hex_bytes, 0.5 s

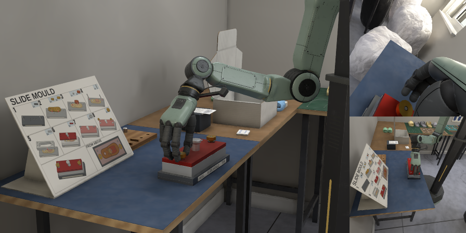R 16 459 1419, -1 100 -2, -56 -2 -83, 44, tips 19 25 149, 31 88 150, 8 87 149, -13 48 79. Base. Camera 545, 0 24 97, 100 0 0

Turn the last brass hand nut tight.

8047F3802800800800B558068458058007AB7F38007CD801800800800800800800
